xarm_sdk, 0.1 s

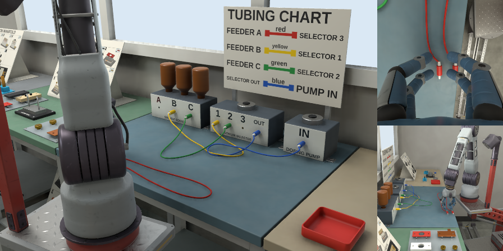R 567 223 51, -2 -21 -98, -99 14 -1, 24, tips 18 -20 146, 18 20 147, -18 20 147, -18 -20 147. Base. Camera -270 -540 512, 82 46 -35, 48 -88 -3
arm.set_servo_cartesian([566.8, 223.1, 51.3, -179.5, -12.0, -98.1])
arm.set_gripper_position(162)
arm.move_thumb(18.4, -20.2, 146.1)
arm.move_index(18.4, 19.9, 146.6)
arm.move_middle(-18.4, 19.9, 146.6)
arm.move_ring(-18.4, -20.2, 146.6)
base.move(0.0, 0.0, 0.0)

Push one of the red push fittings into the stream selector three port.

arm.set_servo_cartesian([567.8, 222.2, 48.4, -179.6, -11.9, -98.3])
arm.set_gripper_position(156)
arm.move_thumb(18.4, -19.5, 146.2)
arm.move_index(18.4, 18.4, 146.6)
arm.move_middle(-18.4, 18.4, 146.6)
arm.move_ring(-18.4, -18.6, 146.6)
